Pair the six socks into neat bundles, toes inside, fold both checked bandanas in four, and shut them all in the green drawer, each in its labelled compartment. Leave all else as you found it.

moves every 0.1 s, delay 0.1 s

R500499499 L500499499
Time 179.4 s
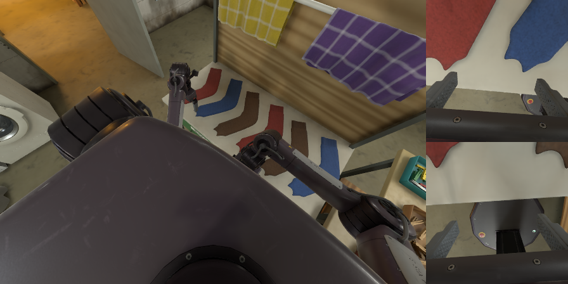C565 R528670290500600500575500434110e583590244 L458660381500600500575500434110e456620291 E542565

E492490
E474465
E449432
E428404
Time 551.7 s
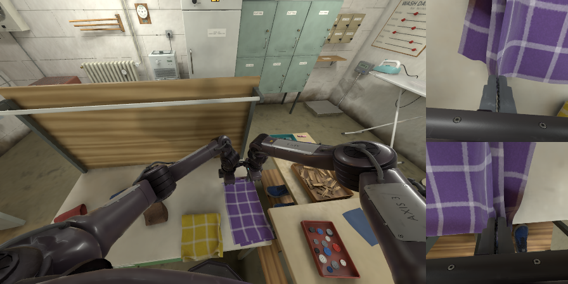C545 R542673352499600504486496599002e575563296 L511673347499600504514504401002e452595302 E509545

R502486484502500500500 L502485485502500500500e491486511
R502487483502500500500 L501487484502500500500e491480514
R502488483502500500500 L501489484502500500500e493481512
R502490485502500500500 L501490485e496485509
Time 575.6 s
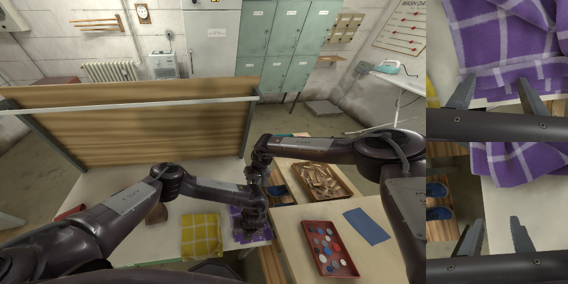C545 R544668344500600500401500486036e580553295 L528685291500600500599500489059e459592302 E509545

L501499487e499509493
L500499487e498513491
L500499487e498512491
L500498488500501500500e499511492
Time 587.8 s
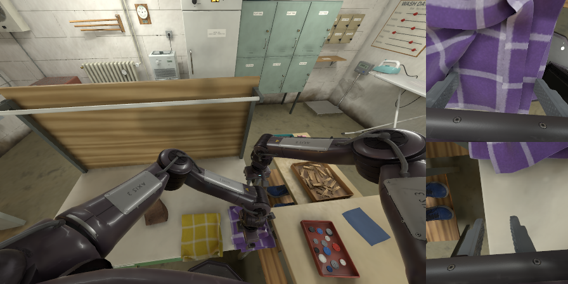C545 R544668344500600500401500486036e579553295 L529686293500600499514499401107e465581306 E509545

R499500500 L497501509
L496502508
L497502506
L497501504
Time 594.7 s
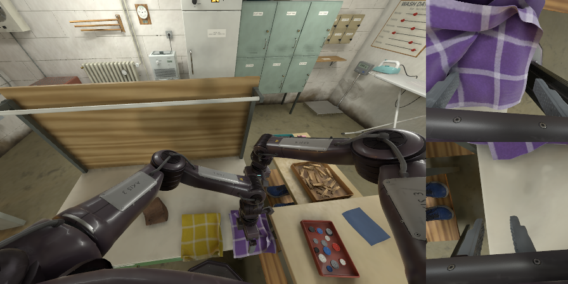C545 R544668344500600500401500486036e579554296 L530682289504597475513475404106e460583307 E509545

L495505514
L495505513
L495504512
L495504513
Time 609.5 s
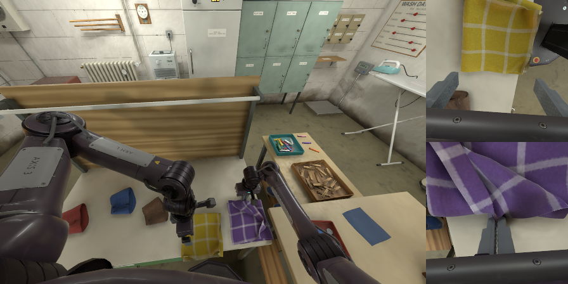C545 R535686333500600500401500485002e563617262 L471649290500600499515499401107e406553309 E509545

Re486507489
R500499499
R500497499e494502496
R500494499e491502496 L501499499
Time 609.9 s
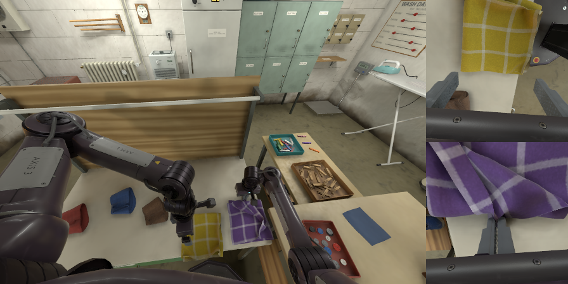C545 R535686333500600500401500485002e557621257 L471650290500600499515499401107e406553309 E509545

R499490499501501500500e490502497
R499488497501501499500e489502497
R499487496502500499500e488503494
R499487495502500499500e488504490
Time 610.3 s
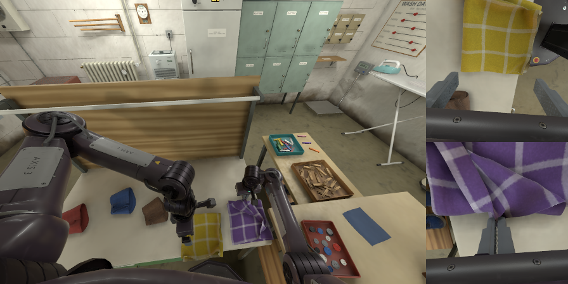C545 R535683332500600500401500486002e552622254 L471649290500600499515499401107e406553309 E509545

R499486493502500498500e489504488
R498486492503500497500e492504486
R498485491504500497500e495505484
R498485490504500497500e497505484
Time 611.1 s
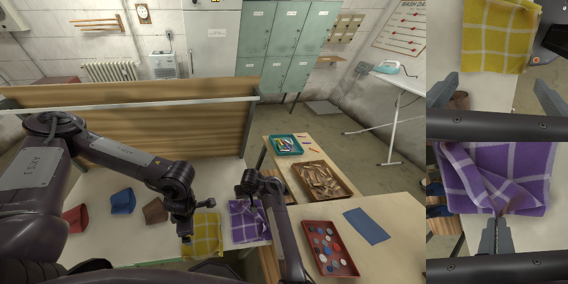C545 R533671325508599512401510487002e546626240 L471649290500600499514499401107e406553309 E509545

R495491485505500496500
R495491484505500496500
R495492484505500496500
R496495484506500496500
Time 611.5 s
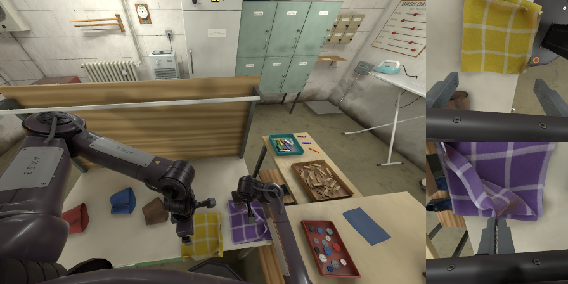C545 R531667319514597519402517488002e550627234 L471649290500600499515499401107e406553309 E509545

R495497485506500496500
R495501484505500496500
R494503484505500496500
R494505484506500496500
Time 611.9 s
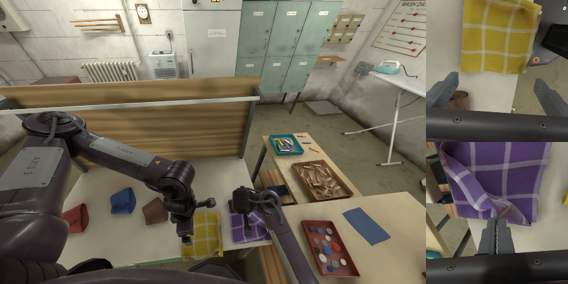C545 R528666313520594527404524489002e560627230 L471649290500600499515499401107e406553309 E509545

R494506484506500496500
R495506485505500496500
R495507486505500496500
R495508487505500496500
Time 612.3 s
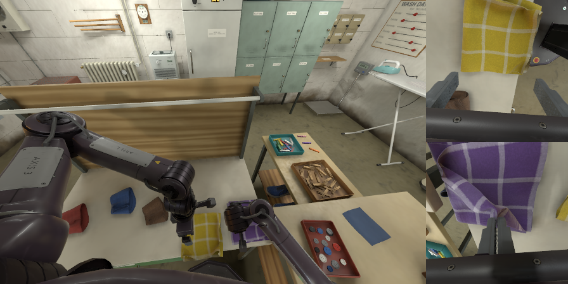C545 R526668306526590536405531492002e572624234 L471649290500600499515499401107e406553309 E509545

R496509489504500497500
R496510490503500497500
R497511490503500497500
R497511491504500497500
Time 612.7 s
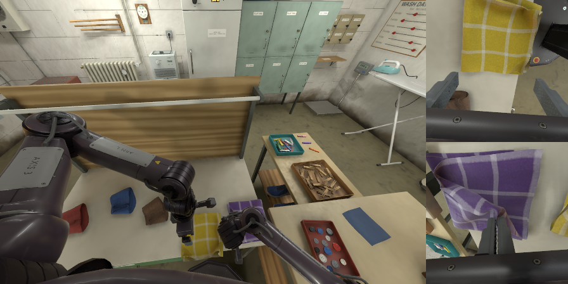C545 R524672301531586542407536494002e578621240 L471649290500600499515499401107e406553309 E509545

R497510492504500498500
R498508492503500498500
R498507493502500498500
R498505495
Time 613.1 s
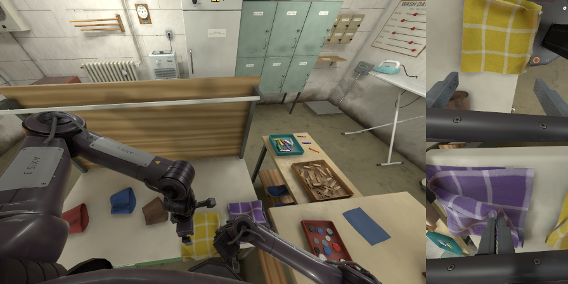C545 R523677298534582546409540496002e579619246 L471649290500600499515499401107e406553309 E509545

R499502497501500499500
hold
hold
hold
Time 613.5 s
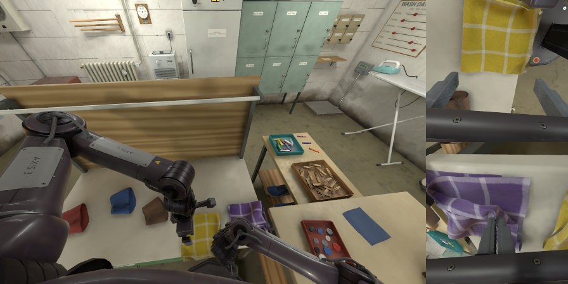C545 R522678297536580548409542497002e579619248 L471649290500600499514499401107e406553309 E509545

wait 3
R500500498
hold
R500500497
R500501496
R499501495
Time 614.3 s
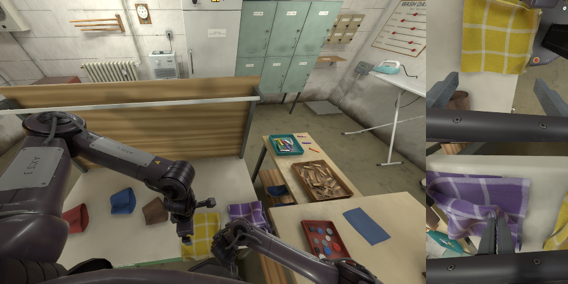C545 R522679296536581547409542497002e579619248 L471649290500600499515499401107e406553309 E509545

R499500496
R499500496
hold
hold
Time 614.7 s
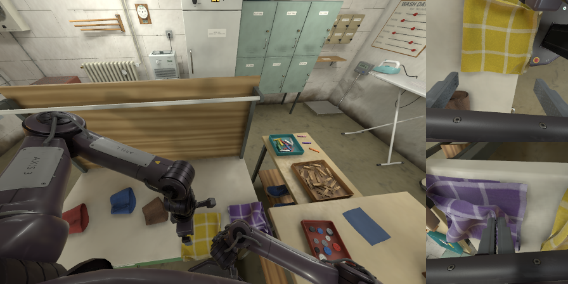C545 R522679294536581547409542497002e579619247 L471649290500600499515499401107e406553309 E509545

hold
hold
R501500499500500500522
hold
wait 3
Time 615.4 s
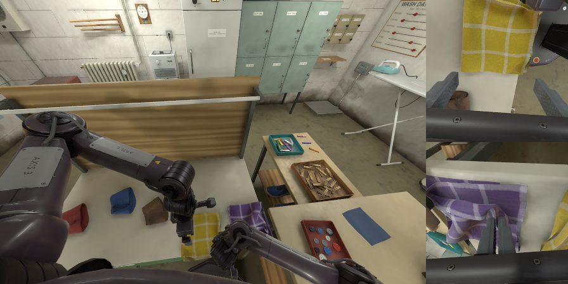C545 R522679294536581547409542497010e579619247 L471649290500600499515499401107e406553309 E509545

hold
hold
hold
R500499498
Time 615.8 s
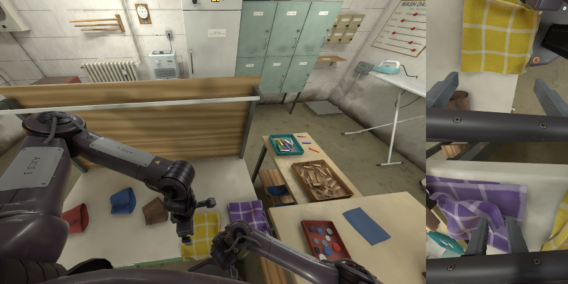C545 R522679294536581547409542497024e579619247 L471649290500600499515499401107e406553309 E509545

R499499497
R499500496
R499500494
R499500492
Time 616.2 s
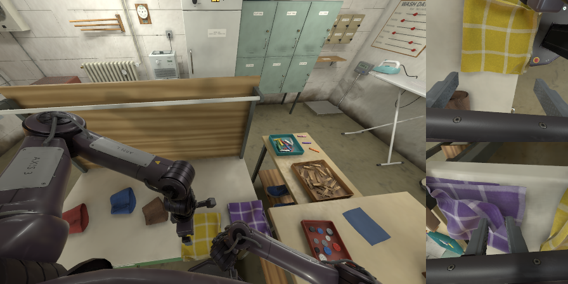C545 R522679294536581547409542497024e579619247 L471649290500600499515499401107e406553309 E509545

R499500491
R499500490500501501500
R499499489499501501500
R499498488498500501500
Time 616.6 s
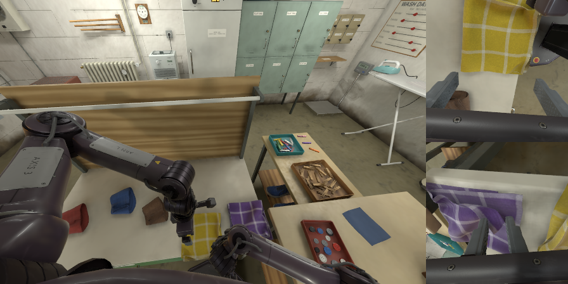C545 R521679290535581547409541497024e579619245 L471649290500600499515499401107e406553309 E509545

R500497487497500502500
R501496487496500503500
R503494488495500504500
R504491490495500505500
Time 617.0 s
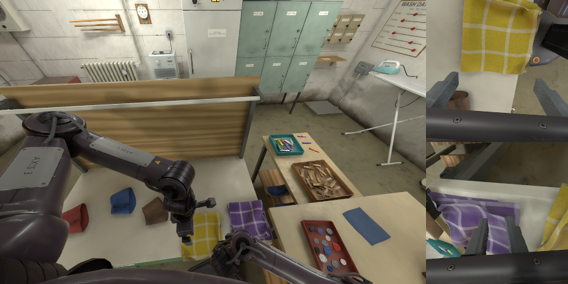C545 R521678285533584543408539496024e580620240 L471649290500600499514499401107e406553309 E509545

R504488492494500505500
R505485494492500506500
R506482496491500507500
R506481498492500506500
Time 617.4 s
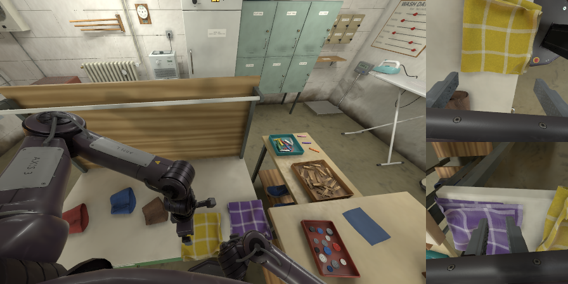C545 R523673282526590534405530492024e582621227 L471649290500600499515498401107e406553309 E509545

R506483498493500505500
R506485499494500505500
R505489499496500504500
R503493499497500502500
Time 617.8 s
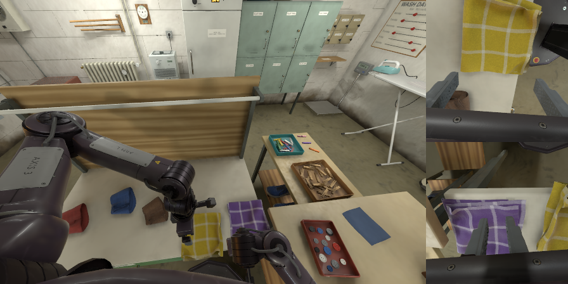C545 R525666281517596523403520489024e572622208 L471649291500600499515499401107e406553310 E509545

hold
R501499500
hold
hold
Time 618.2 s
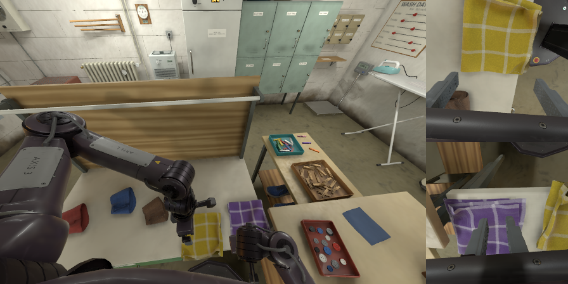C545 R526664281515597520402518489024e567622204 L472650291500600499515499401107e406553310 E509545

hold
B494502504
B484506510
B472511517
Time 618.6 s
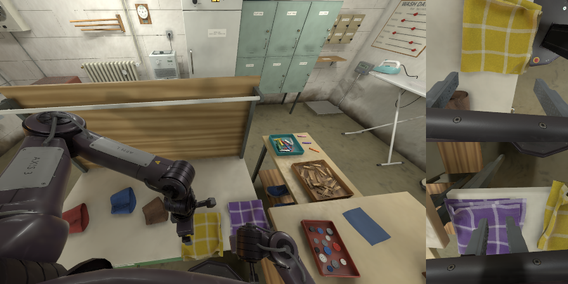C545 R526664281515597520402518489024e567622204 L471650290500600498515498401107e406553309 E509545

B462515523
B453518528
B446520532
B442521535
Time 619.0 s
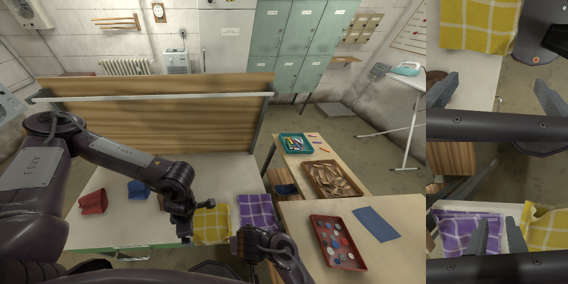C545 R526664280515597520402518489024e568622203 L471649289500600498514499401107e406553309 E509545

B440521537
B440521537
B443520535
B448519532
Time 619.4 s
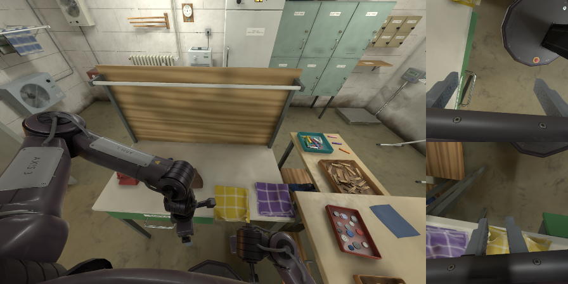C545 R526664281516597520402518489024e566622202 L472649290500600499514499401107e403553305 E509545

B454517528
B463514523
B473510517
B484506510
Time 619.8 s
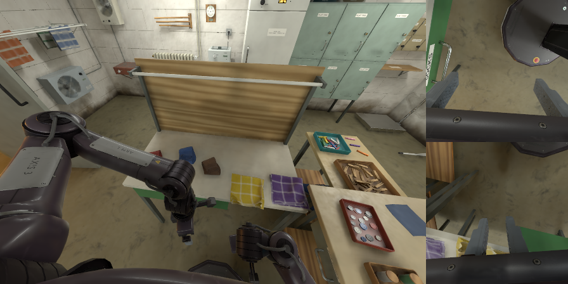C544 R527664282516597521402518489024e568622206 L472650291500600499515499401107e407553311 E509545

hold
hold
hold
hold
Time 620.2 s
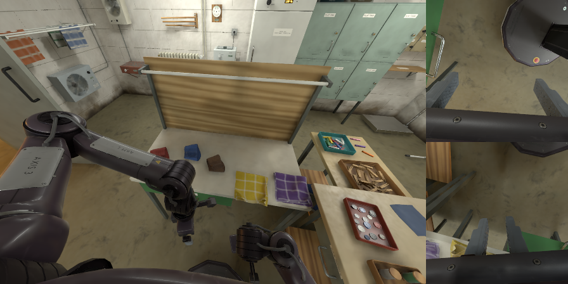C544 R526664282516597521402518489024e568622205 L472650291500600499514499401107e407553310 E509545

hold
hold
hold
hold
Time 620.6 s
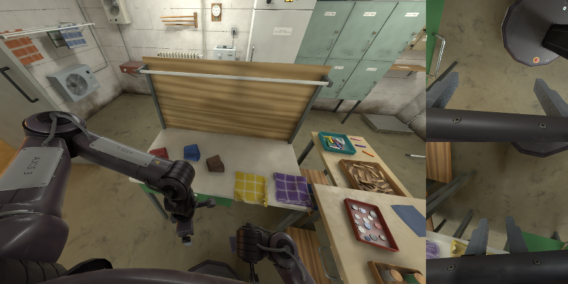C545 R526664281516597520402518489024e568622204 L471649290500600499515499401107e406553310 E509545

hold
E501504
E505520
E510539
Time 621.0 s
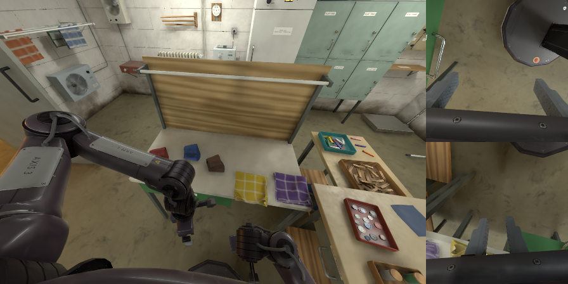C545 R526664281516597520402518489024e567622204 L472649291500600498514498401107e406553309 E509545

E513548
E510537
hold
hold
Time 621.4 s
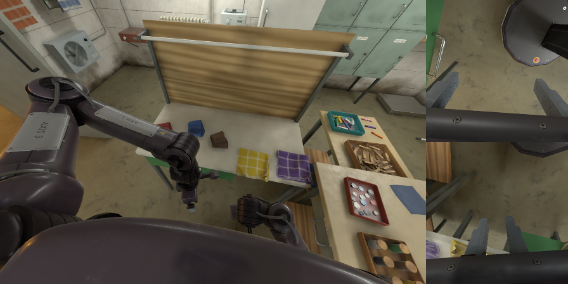C554 R528661282516597520402518493024e566619204 L474646294500600499510499401107e410550316 E511554

hold
hold
hold
hold
L498502500502501500493
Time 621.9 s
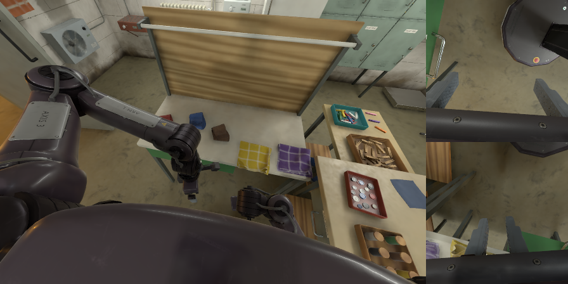C556 R529661283517597520402518494024e566619204 L475646295500600499510499400107e410550317 E512556

L497506502504502500500
L494511505506503499500
L492515508509504499500
L490518511512505499500
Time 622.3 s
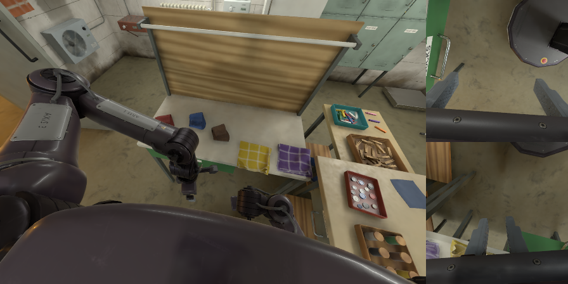C556 R529661283517597520402518494024e566619204 L472650296501600506506505400103e409551316 E512556

L489521512513505499493
L489523512514506498500
L489522513514506498493
L489522513514506498500e471519480
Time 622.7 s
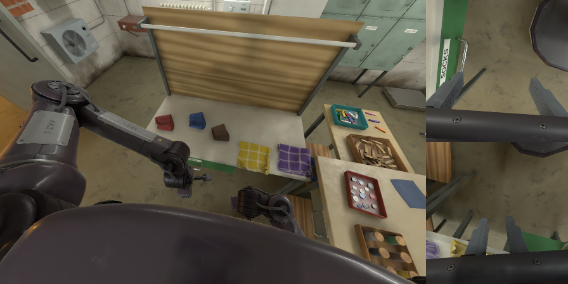C556 R529661283517597520402518494024e566619204 L468659302504597525498525403087e405557314 E512556

L490522512514506498493e467518475
L490521512513504499500e480507485
L492520512512503499493e502497502
R501500499 L496519512511502498500e506501505
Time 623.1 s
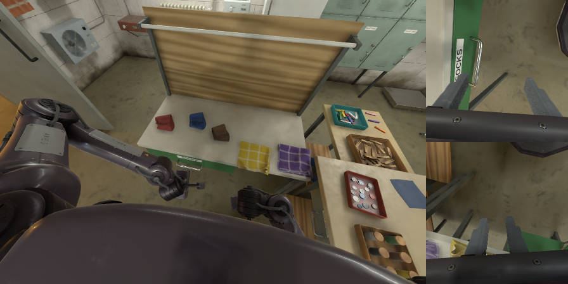C556 R529661283517597520402518494024e567619204 L464669308507590543492544410073e396563307 E512556

L498517513511502498493e498517494
L497516511510502498500e494528487
L495518512511501498493e501532489
L495522514513502498500e511537492
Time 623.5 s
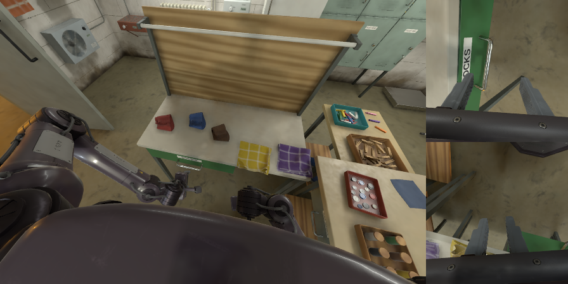C556 R529660283517597520402518494024e566619204 L461677313510582556490557418059e395569304 E512556

L496525516515502498493e519540493
L497526517516502497500e520540490
L498526517516502497500e517540484
L497525516516502497500e514540478
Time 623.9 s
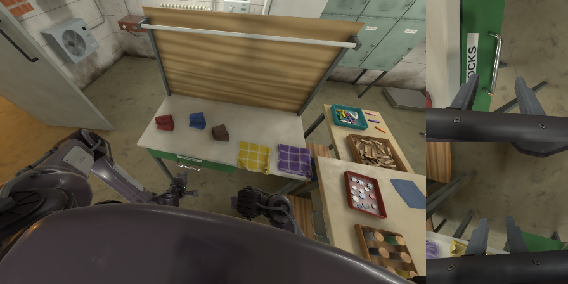C556 R529661283517597520402518494024e566619204 L458689320513568572490573433051e401585301 E512556

L497524515515502497500e512536475
L498521513513502498500e511531475
L499516510510501499500e510524479
L499511506507501499500e507517485
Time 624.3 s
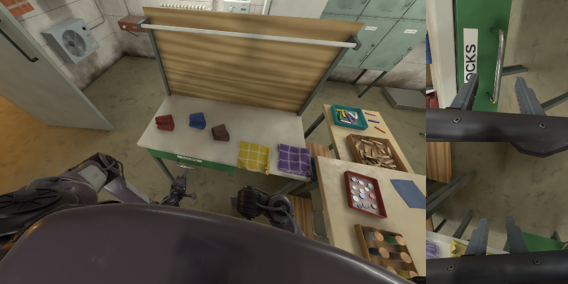C556 R529661283517597520402518494024e566619204 L456699327516551584490586449051e407601291 E512556

L499506503504500499500e504510490
L500502501
hold
hold
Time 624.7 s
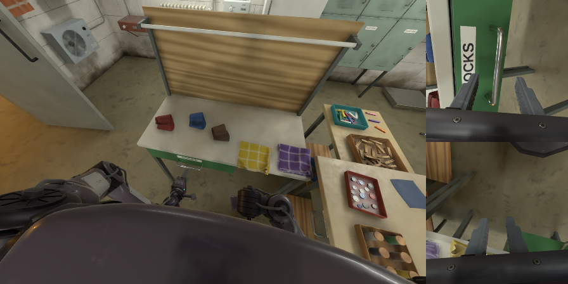C556 R529661283517597520402518494024e566619204 L455702329517547587491588454051e409605286 E512556

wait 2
L500500501500501500493
L501502504e499501497
L501504507e499502495
L501506509e500503496
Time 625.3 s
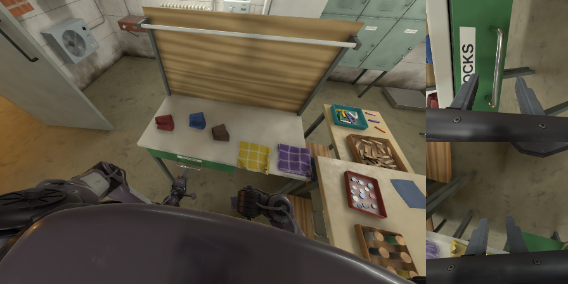C556 R529661283517597520402518494024e566619204 L456703330518547586491588454051e409606286 E512556

L502507513500501500493e501504496
L502508514500501500493e501504495
L502507514500501500496e503504497
L502507512
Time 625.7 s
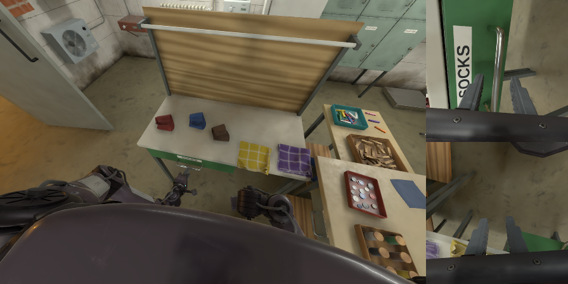C556 R529661283517597520402518494024e566619204 L456706336518547586490588454036e409607284 E512556

L503506511
L503505509
L502504509
L502504508
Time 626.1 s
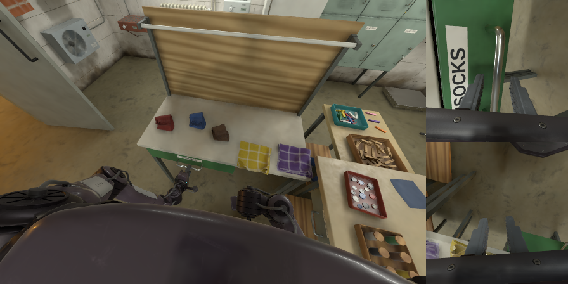C556 R529661283517597520402518494024e566619204 L457709341519547586490588454036e411608283 E512556

L502503507
L502503506
L501502504
L501501502
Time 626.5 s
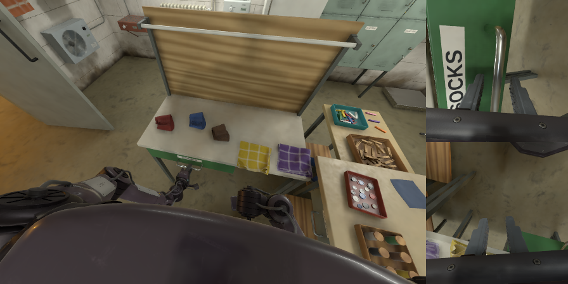C556 R529661283517597520402518494024e566619204 L458711344519547586490588454036e413609283 E512556

hold
hold
hold
L501499500500500500464
hold
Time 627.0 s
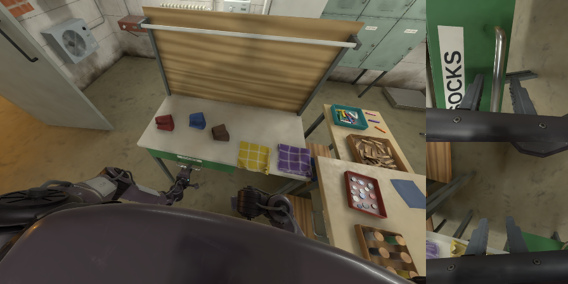C556 R529661283517597520402518494024e566619204 L458711345519547586490588454036e414610283 E512556

L500499499
hold
L500499499
hold
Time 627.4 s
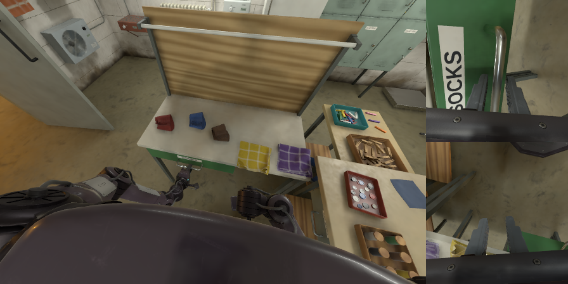C556 R529661283517597520402518494024e566619204 L458711345519547586490588454018e414610283 E512556

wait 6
L500500498
L500500497
L500500495
L499500493
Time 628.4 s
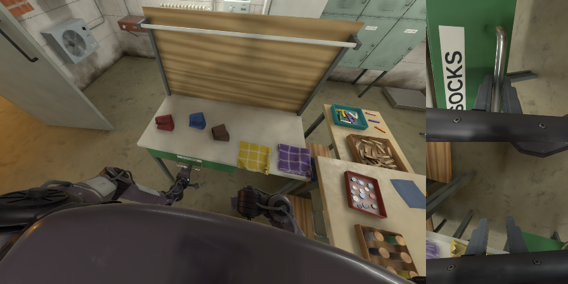C556 R529661283517597520402518494024e566619204 L458711345519547586490588454012e414609283 E512556

L498500489
L498500486
L497500481
L496500478
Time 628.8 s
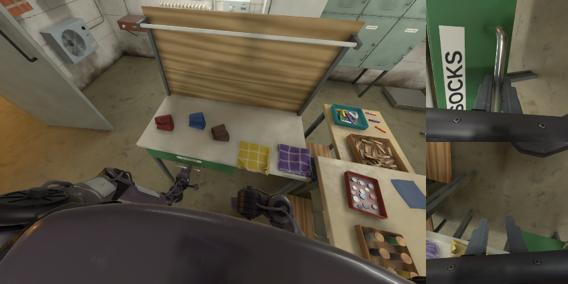C556 R529661282517597519402518494024e566619203 L457711343519546587491589455012e413610282 E512556

L495500475
L495500474
L495500473
L495500472
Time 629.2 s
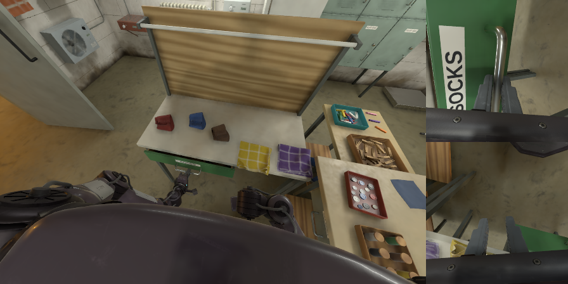C556 R529661282517597520402518493024e566618203 L456711336519546587490589455012e412610280 E512556

L494500471
L494500471
L494500471
L494500471
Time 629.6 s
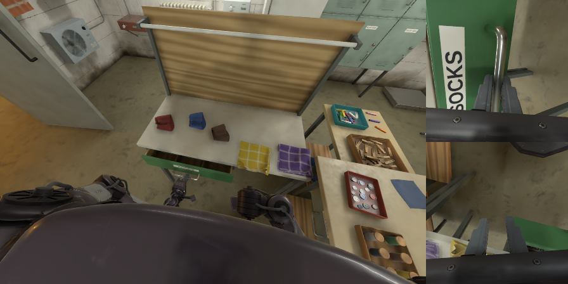C556 R529661282517597520402518494024e566618203 L454711328519546587490589455012e411611277 E512556

L494500471
L494500471
L494500471
L494500471
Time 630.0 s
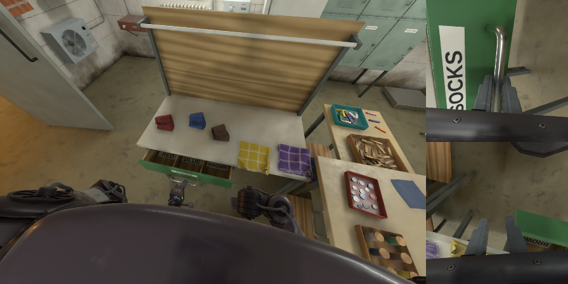C556 R529661282517597520402518494024e566619203 L452711319519546587490589455012e409612273 E512556

L494500471
L494500471
L494500471
L495500471
